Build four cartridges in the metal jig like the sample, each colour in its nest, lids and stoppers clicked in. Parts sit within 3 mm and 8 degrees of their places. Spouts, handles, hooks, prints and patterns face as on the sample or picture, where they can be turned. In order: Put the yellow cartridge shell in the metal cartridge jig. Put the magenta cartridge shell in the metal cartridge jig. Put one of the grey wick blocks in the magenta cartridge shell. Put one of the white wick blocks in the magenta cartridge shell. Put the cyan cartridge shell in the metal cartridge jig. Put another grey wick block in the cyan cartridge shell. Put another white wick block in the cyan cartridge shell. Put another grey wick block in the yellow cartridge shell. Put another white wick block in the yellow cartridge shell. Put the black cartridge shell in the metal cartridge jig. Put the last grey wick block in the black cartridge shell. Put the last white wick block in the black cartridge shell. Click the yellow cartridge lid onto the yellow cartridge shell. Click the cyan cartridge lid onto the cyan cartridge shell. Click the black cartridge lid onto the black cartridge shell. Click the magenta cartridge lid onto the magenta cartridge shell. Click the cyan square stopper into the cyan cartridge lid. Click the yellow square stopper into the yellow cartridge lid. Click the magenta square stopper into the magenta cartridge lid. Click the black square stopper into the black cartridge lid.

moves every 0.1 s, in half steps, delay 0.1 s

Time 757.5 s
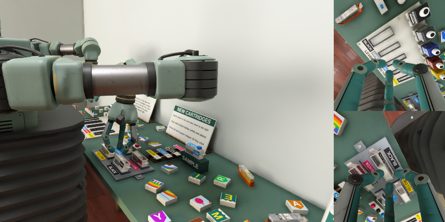C514 R466578429491599494411494544026t500479647i518510647m482510647e515513377 L415563535500600500584500555017t500516647i514492647m486491646e345512540

hold
hold
hold
R503500498498500504500t500496500i504502500m497502500
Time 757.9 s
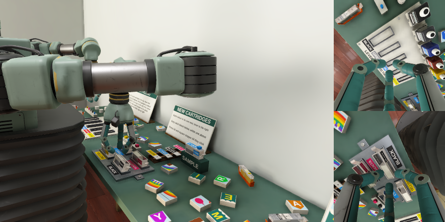C514 R466578429500600500410500544027t500478647i518511647m481511647e514511379 L415563535500600500584500555017t500516647i514492647m486491646e345512540

R508502497494500509500t500491500i508505500m492505500
R512504496492502513500
R512504496491502514500
R512504496491502514500m498501500
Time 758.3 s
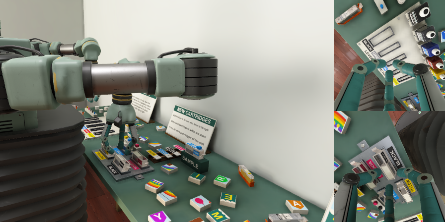C514 R467579429495600497410497544040t500471647i524514647m476514647e515512377 L415563535500600500584500555017t500516647i514492647m486491646e345512540

R512506496491502514500
R512506496491502514500
R512506496491502514500
R512504496491500514500
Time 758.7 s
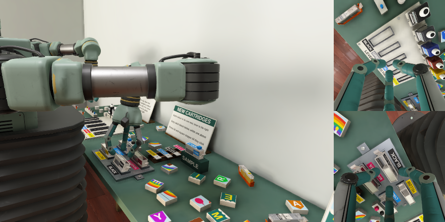C514 R469580429486599491412491546045t500469647i526515647m474515647e515515375 L415563535500600500584500555017t500516647i514492647m486491646e345512540

R512504496492502513500
R512504496492502513500
R509506496492502513500
R505512494494500512500
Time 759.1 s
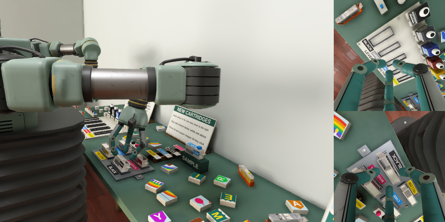C514 R471581428477596486413486547045t500469647i526515647m474515647e516516373 L415563535500600500584500555017t500516647i514492647m486491646e345512540

R500520493
R494526492
R492524493
R494516495
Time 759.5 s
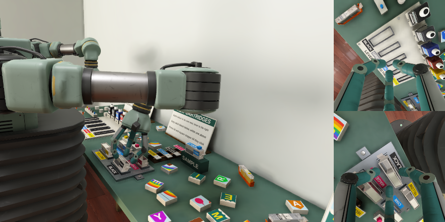C514 R472584428472595484414483548045t500469647i526515647m474515647e516519373 L415563535500600500584500555017t500516647i514492647m486491646e345512540

hold
hold
hold
Rt500505500i495497500m504497500
hold
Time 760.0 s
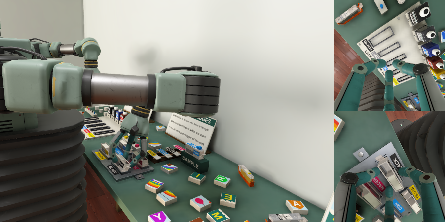C514 R471587427472595484414483548045t500469647i526515647m474515647e516521373 L415563535500600500584500555017t500516647i514492647m486491646e345512540

Rt500505500m505497500
Rt500505500i496497500m505498500
Rt500504498i495497498m505498498
Rt500502500i498499500m502499500
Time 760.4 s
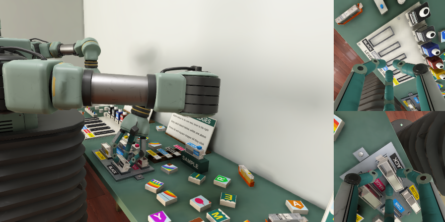C514 R471587427472595484414483548033t500475647i521512647m479512647e516521373 L415563535500600500584500555017t500516647i514492647m486491646e345512540

Rt500503499i496498498m504498498
R498496497500500497500t500506498i492495497m508496497
R498494497501498494500t500509497i488493495m511494495
R498492497502498493500
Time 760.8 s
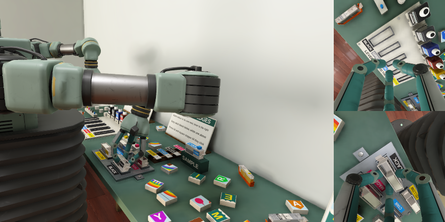C514 R471586427473595484414484548027t500479646i519511646m482510646e516520373 L415563535500600500584500555017t500516647i514492647m486491646e345512540

R499490498504498495500
R498490497504498495500t500505498i491495496m507497497
R498492497505498494500t500504498i492496496m506498498
R498494497506498491500t500503499i494496498m505499499
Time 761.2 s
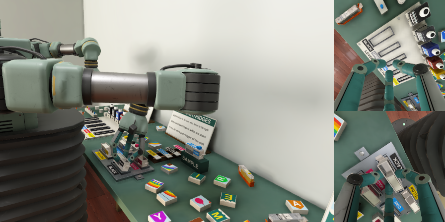C514 R471585427476596485413486547025t500480646i519511646m482510645e516519373 L415563535500600500584500555017t500516647i514492647m486491646e345512540

R496494498506498491500t500502499i494497498m504500499
R495494496506498491500
R495496496507500490500i495497498m504500499
R496496495507500490500t500502499m503500499
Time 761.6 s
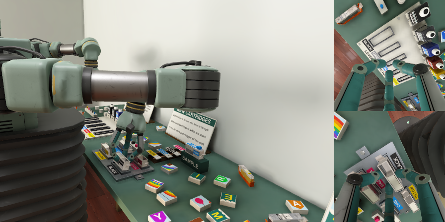C514 R470585427482598488411489545027t500479646i520511647m482510646e516518374 L415563535500600500584500555017t500516647i514492647m486491646e345512540

R496496495507500490500
R496496495507500490500m503498499
R496496495507500490500t500503499m504498498
R496496495507500490500i493497497m505497498
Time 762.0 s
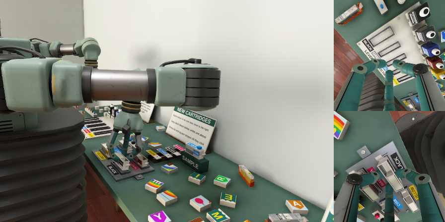C514 R470584427489599493411493545027t500479646i520511647m482510646e516517373 L415563535500600500584500555017t500516647i514492647m486491646e345512540

R495494494507500490500t500504499i493496497
R496496495507500490500
R496496495507500490500m506499498
R495496496506500491500t500503499i494496498m505499499
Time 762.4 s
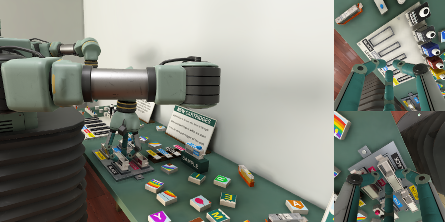C514 R470584427495600497410497544026t500479646i519511646m482509646e516516373 L415563535500600500584500555017t500516647i514492647m486491646e345512540

R496496495505500494500t500502499i495497498m504500499e498490504
Ri496498498m503500499
R500498497502500499500t500501500i497498499m502500500
Rm501501500
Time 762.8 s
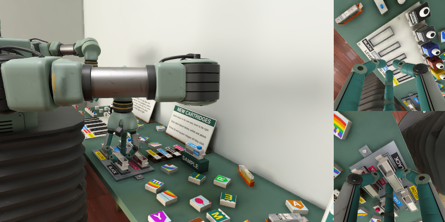C514 R469584426499600500410499544027t500479646i520511647m482510646e515514374 L415564535500600500584500555017t500516647i514492647m486491646e345512540

R499498498m502500500
Rm502500499
R498500497t500500499i498498499m501501499
R499506498500500497500i498499499
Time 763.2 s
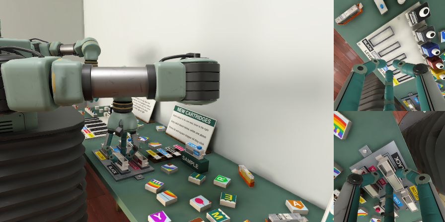C514 R469584426499600500410499544027t500479646i520511647m482510646e515514374 L415563535500600500584500555017t500516647i514492647m486491646e345512540

R499510498m501500500
R499514498t500502499i495498498m503498499
Rt500505498i491495496m507496497
R500506497t500508498i488493495m510495496
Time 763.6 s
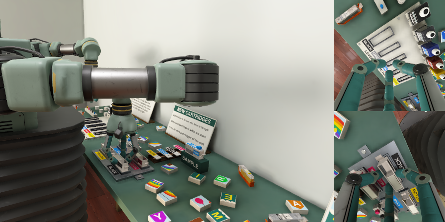C514 R469586427501600500410501544027t500479645i520511646m482510646e515516375 L415563535500600500584500555017t500516647i514492647m486491646e345512540

hold
hold
Rt500504498i491495496m506498497
Rt500502499i493496498m504500499
Rt500501500i497498499m502500500
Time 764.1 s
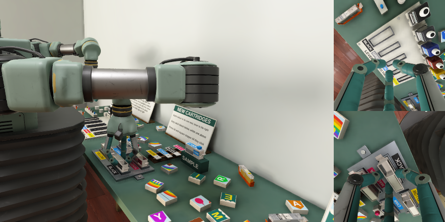C514 R469587427501600500410501544024t500480646i519511646m483509645e515516375 L415563535500600500584500555017t500516647i514492647m486491646e345512540

Rt500501500i499500500m501500500
Rt500499500i501501500m499500500
Rt500498500i502501500m498501500
Rt500496500i503502500m497502500
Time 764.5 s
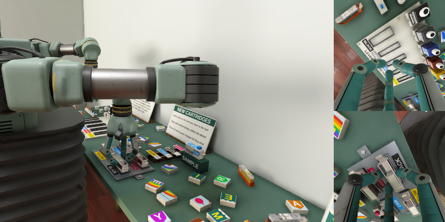C514 R469587427501600500410501544027t500479646i521512647m482509646e515516375 L415563535500600500584500555017t500516647i514492647m486491646e345512540

Rt500493500i505503499m494504500
Ri504502499m494504500
Rt500495500
Ri501501500
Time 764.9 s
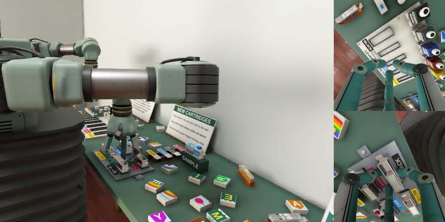C514 R469587427501600500410501544038t500473646i525514646m477512646e515516375 L415563535500600500584500555017t500516647i514492647m486491646e345512540

hold
R499486498m499501500
R499464498
R503454500500492503500t500504500i496498500m503499500
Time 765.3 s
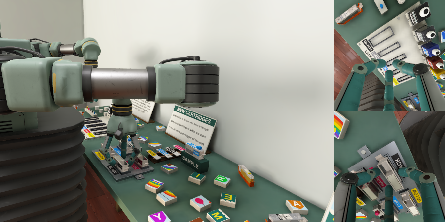C514 R469586427500600500410500544043t500471646i526515646m475514646e515516375 L415563535500600500584500555017t500516647i514492647m486491646e345512540

R510460507496480505500
R518478511494468509500t500504500
R522488516492462509500t500501500i499500500m500500501
R523496518490460510500t500504499i495497499m504498499
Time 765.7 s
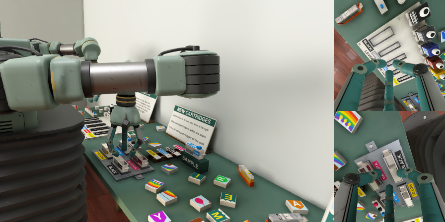C514 R472579428496600496404498529035t500475646i522513646m477513646e515510374 L415563535500600500584500555017t500516647i514492647m486491646e345512540

R522496519490458510500t500501500i499499500m502499500
R522498519490458510500t500502499i497498499m503498499
R520496517490458507500t500499501i501500501m500500501
R522498516489458506500t500502499i497498499m503499499
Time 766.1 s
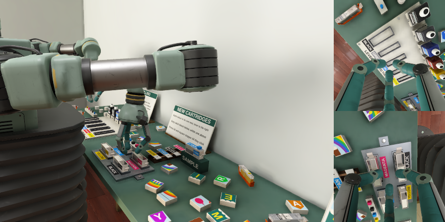C514 R475579432492599489400493507030t500477646i520511646m480512646e514508377 L415564535500600500584500555017t500516647i514492647m486491646e345512540

R522496516489458506500t500505499i493496498m507496498
R522498516486458505500t500499501i501501501m499500501
R520496517486458505500m497501501
R520496517487458502500
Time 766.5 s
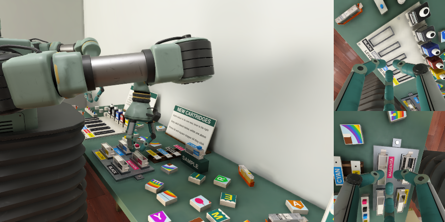C514 R479579435493598480402489482026t500478646i517510646m482510646e513505383 L415563535500600500584500555017t500516647i514492647m486491646e345512540

R520496517487458502500t500499500
R520498517488458501500
R520498517487460500500
R520498517487460500500
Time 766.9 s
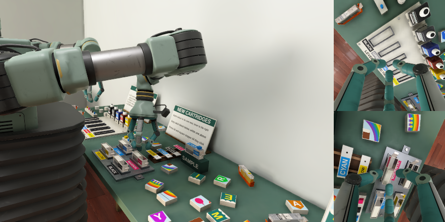C514 R483579438498595470410485458032t500476647i521512647m479512646e509501392 L415563535500600500584500555017t500516647i514492647m486491646e345512540

R520496517486458498500
R520496517486458498500
R520496517486458498500
R520498517488460497500
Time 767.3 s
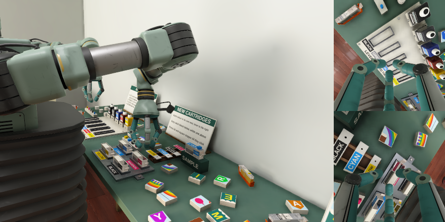C514 R487579442507592462424481438032t500476647i521512647m479512646e505497401 L415563535500600500584500555017t500516647i514492647m486491646e345512540

R519498516489458496500
R518498514488460494500
R518498514488462494500
R514506512491468494500
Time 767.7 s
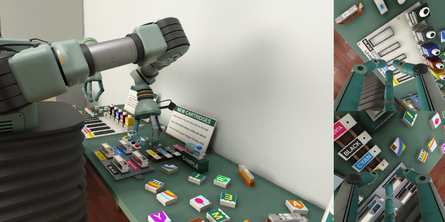C514 R492579445520589458441477423032t500476647i521512647m479512646e500494408 L415563535500600500584500555017t500516647i514492647m486491646e345512540

R509520508495476496500
R505526504
R503518498499496498500
hold
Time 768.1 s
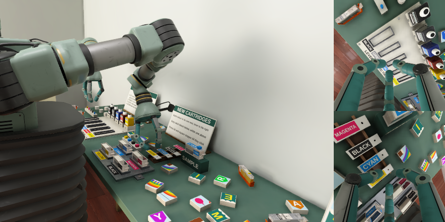C514 R494582447527587458452475416032t500476646i521512647m479512646e497495413 L415563535500600500584500555017t500516647i514492647m486491646e345512540

R498498497
hold
hold
hold
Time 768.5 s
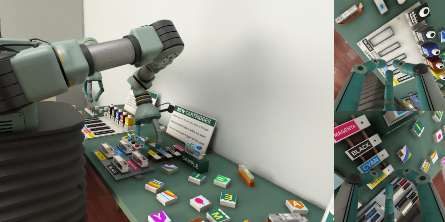C514 R494582446527587458451475416032t500476646i521512647m479512646e497495413 L415563535500600500584500555017t500516647i514492647m486491646e345512540

R506508488
R512520479500498500500
R512530476
R508532484
R503522490
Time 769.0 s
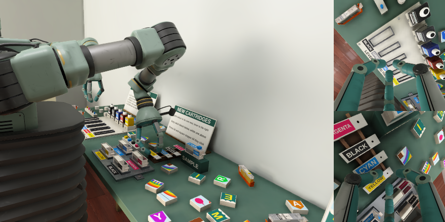C514 R495585444528587458452475416032t500476646i521512647m479512646e498497412 L415563535500600500584500555017t500516647i514492647m486491646e345512540

R499512496
hold
R499500498
hold
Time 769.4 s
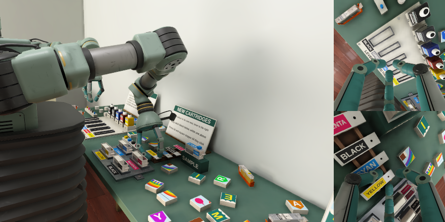C514 R495589443528586458452475416032t500476646i521512647m479512646e499500412 L415563535500600500584500555017t500516647i514492647m486491646e345512540

Rt500505500i496498500m504498500
hold
Rt500502500i499499499m502499500
Rt500503499i494497498m505498499
R499492498t500503499i495497498
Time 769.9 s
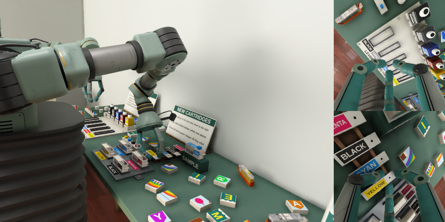C514 R496589443528586458452475416025t500480647i518510647m482511646e499500412 L415563535500600500584500555017t500516647i514492647m486491646e345512540

R499480496
R499468496t500503499m502497499
R499462496i498499499
R499466498i499499500
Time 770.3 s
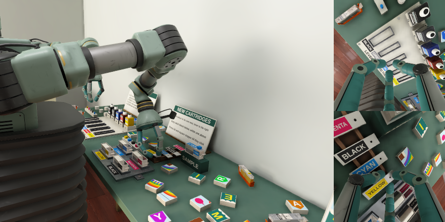C514 R496586443528587458452475416019t500481646i513508645m484511646e499498411 L415564535500600500584500555017t500516647i514492647m486491646e345512540

hold
Rt500502500i501500501m501497499
Rt500501500
Ri502501501m500498500
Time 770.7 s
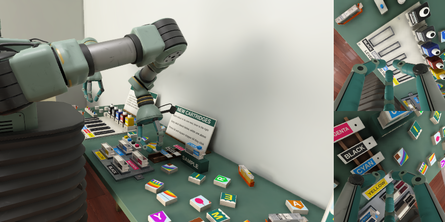C514 R495582443528586458452475416019t500481646i512507645m484510646e498495410 L415563535500600500584500555017t500516647i514492647m486491646e345512540

hold
R495488496m500499500
R486474498501500502500t500501499
R460468500503500500500i501501500
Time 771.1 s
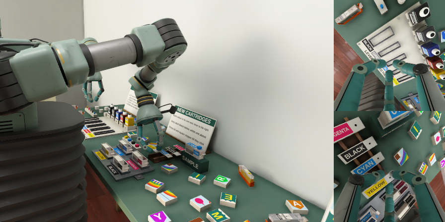C514 R495582443528586458452475416021t500481647i514508646m483510647e498495410 L415563535500600500584500555017t500516647i514492647m486491646e345512540

R423478500504498502500
R391490501504498502500
R374496505505498504500t500501500
R372498506505498504500t500502500i498499500m503497499
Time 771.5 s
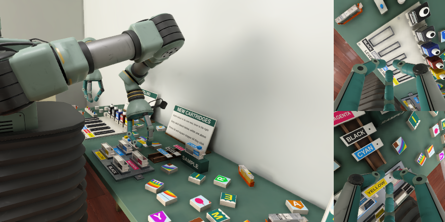C514 R484578444527588460453476415022t500481646i515509646m483510647e496492413 L415563535500600500584500555017t500516647i514492647m486491646e345512540

R375500503507498502500i498499499m503497498
R394502502
R420504500504498502500m502498499
R450506500i501500500m501498499
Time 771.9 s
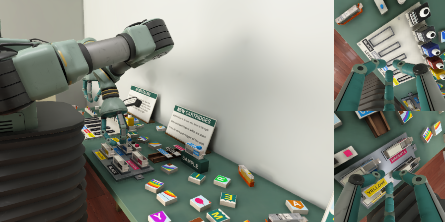C514 R462579445527589464455479414020t500481647i513508645m484510646e490494421 L415564535500600500584500555017t500516647i514492647m486491646e345512540

R476504498m500499500
Rt500501499i501501501
hold
hold
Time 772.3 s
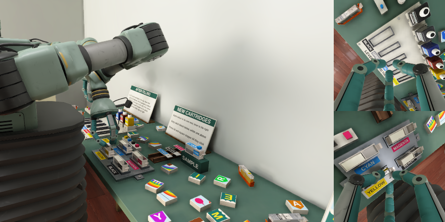C514 R455580446527590464455479413020t500481647i514508645m483510647e487496424 L415563535500600500584500555017t500516647i514492647m486491646e345512540

R499500496504500502500t500501500
R499502496507498502500
R499506496508498504500
R500510497507498502500
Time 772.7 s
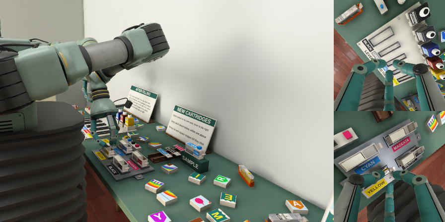C514 R455580445526590466456480413021t500480647i514509646m483510647e488496424 L415563535500600500584500555017t500516647i514492647m486491646e345512540

R500514497
R500514497i501500500
R499510496
hold
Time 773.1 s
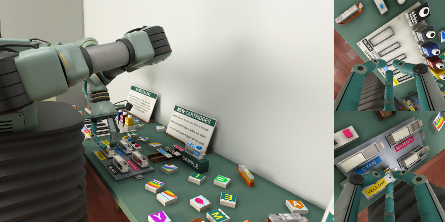C514 R455583445525592469457482412021t500480647i514509646m483510647e489498423 L415563535500600500584500555017t500516647i514492647m486491646e345512540

Rt500501500i499500500m500499500
Rt500499500i500501500m499500500
Rt500497500i502501500m498501500
Rt500496500i503502500m497502500
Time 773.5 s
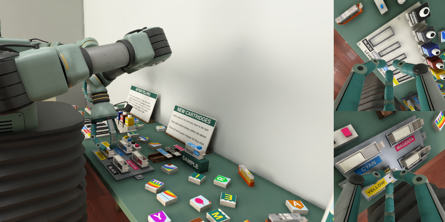C514 R455583445525592469457482412022t500480647i514509646m483510647e489499423 L415563535500600500584500555017t500516647i514492647m486491646e345512540

Rt500495500i504502500m496503500
R499498498t500495500i506504500m496502500
Ri506503501
hold
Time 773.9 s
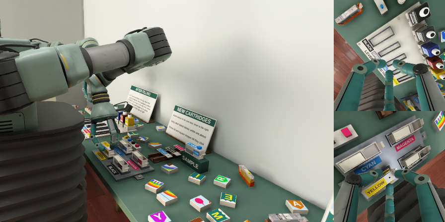C514 R455583445525592469457482412031t500475647i518511646m479513647e489499423 L415563535500600500584500555017t500516647i514492647m486491646e345512540

hold
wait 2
R500496497
R499486498504504502500
R499476498506508505500
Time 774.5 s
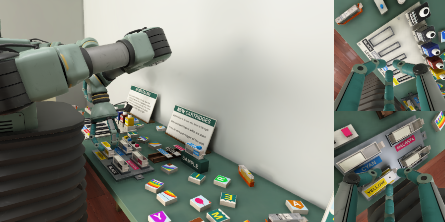C514 R455583445525592469456482412037t500473647i523513647m477513647e490499423 L415563535500600500584500555017t500516647i514492647m486491646e345512540

R498478501510518507500
R497486502514524509500t500505500i496497500m504498500
R495494504518530511500t500506500i495497500m505497500
R494498502520530513500t500506500i495497500
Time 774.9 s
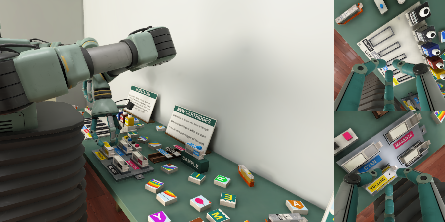C514 R455580446518595473448486416033t500475647i521512647m479512647e493498419 L415563535500600500584500555017t500516647i514492647m486491646e345512540

R494498502521530512500t500506500i495497500m505497500
R494498502520530510500t500506500i495497500m505497500
R495496504522530509500t500506500i495497500m505497500
R495498504520530507500t500506500i495497500m505497500
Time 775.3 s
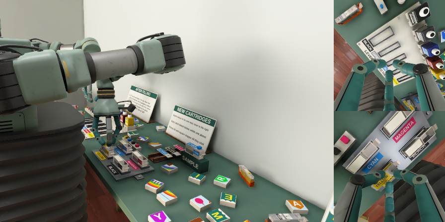C514 R454580447507598483433492426019t500483647i515509647m485509647e499503412 L415563535500600500584500555017t500516647i514492647m486491646e345512540

R494498502522530506500t500506500i494497500m505497500
R494498502521530504500t500506500i494497500m505497500
R496498501518524504500t500506499i494497499m505497499
R496498501512518503500t500506499i494497499m505497499
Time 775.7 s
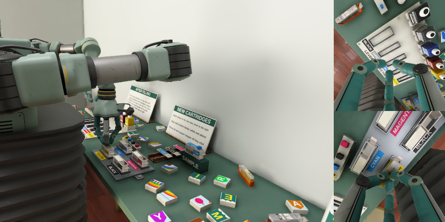C514 R452580449501600496421498439005t500490647i509505647m490506647e504507407 L415563535500600500584500555017t500516647i514492647m486491646e345512540

R497498500508510501500t500505500i495497500m505497500
Ri496497500
Rt500503498i495497497m504498498
Rt500506497i493496496m506496496
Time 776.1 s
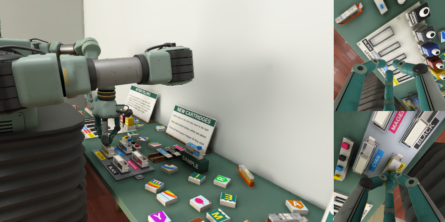C514 R452580449500600501417500444000t500493648i506504648m493504648e505509404 L415563535500600500584500555017t500516647i514492647m486491646e345512540

hold
R499500496i493495496m507496496
R499506496m507496497
R500514497
R499520498
R499522498t500506497
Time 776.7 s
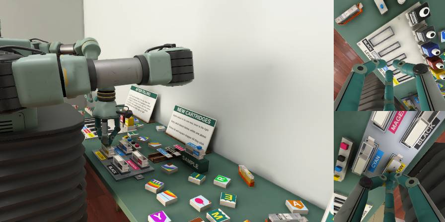C514 R452582449500600500417500444000t500493647i506504648m493504648e505510404 L415563535500600500584500555017t500516647i514492647m486491646e345512540

R499530498498500501500t500513493i484490490m515491490
R500536497t500521487i475485481m524486481
R500536497t500524485i472483477m528484477
Rm527484478
